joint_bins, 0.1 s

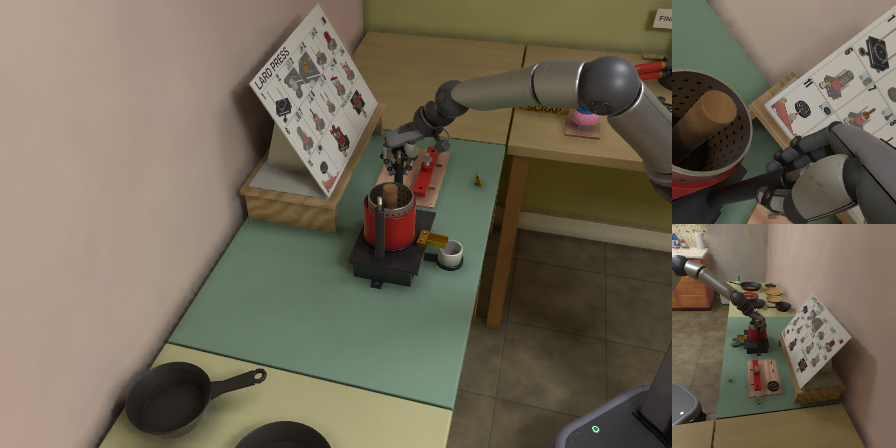R joints 140 9 -60 93 64 -31 -50, 430 -545 164, -1 -4 -100, 71 -71 2, 12, tips 13 26 104, 20 50 106, 5 50 105, -8 36 47. Torso joints 677. Base. Camera 1021 376 943, -33 -69 -65, -88 46 -5

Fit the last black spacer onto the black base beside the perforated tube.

128 128 128 128 128 129 127 0 128 122 130 128 130 129 128 131 130 128 128 128 128 128 128 128
